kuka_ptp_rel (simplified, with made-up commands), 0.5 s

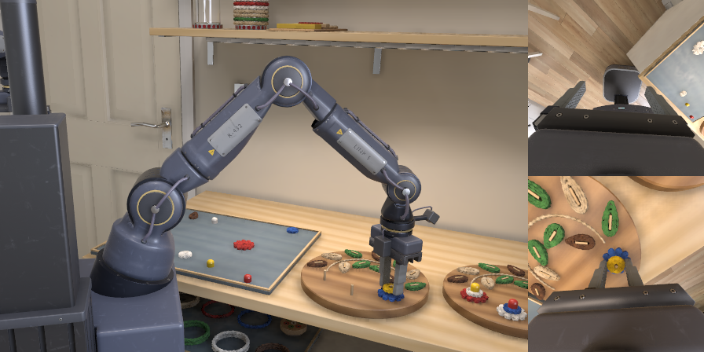R joints 98 27 -4 84 7 50 -29, -22 -680 48, 0 0 -100, -97 -25 0, 33. L joints -31 20 -7 88 -16 81 28, 431 111 291, 0 0 -100, 0 -100 0, 110. Torso joints 491. Base. Camera -940 -178 582, 93 -22 -28, -23 -97 2

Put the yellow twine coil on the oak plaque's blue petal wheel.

R: PTP_REL {A1 -0.05, A2 0.48, A3 -0.02, A4 0.04, A5 0.03, A6 -0.48, A7 -0.03}
R: GRIP(47.6)
